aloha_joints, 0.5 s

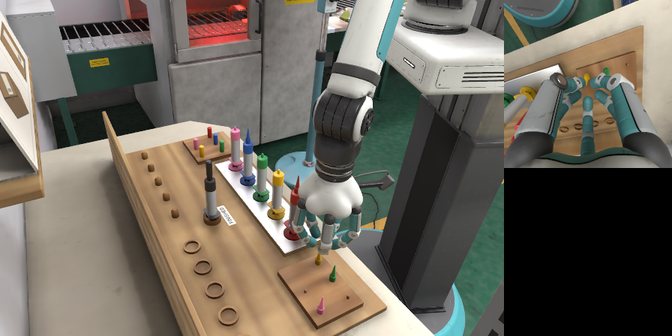R joints -51 47 105 0 27 9, 381 393 93, 0 0 -100, 75 66 -1, 24, tips 0 -20 147, 19 -6 146, 12 16 147, -12 16 147, -19 -6 147. Torso joints 789. Base. Camera 554 879 588, -7 -82 -56, -100 8 1
[-0.883, 0.825, 1.840, 0.007, 0.479, 0.156, 0.15, 0.000, -0.020, 0.147, 0.019, -0.006, 0.146, 0.012, 0.016, 0.147, -0.012, 0.016, 0.147, -0.019, -0.006, 0.147, 0.789, 0.000, 0.000, 0.000]

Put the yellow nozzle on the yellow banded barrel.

[-0.877, 0.930, 1.804, 0.003, 0.401, 0.163, 0.15, 0.000, -0.020, 0.147, 0.019, -0.006, 0.146, 0.012, 0.016, 0.147, -0.011, 0.016, 0.146, -0.019, -0.006, 0.147, 0.789, 0.000, 0.000, 0.000]
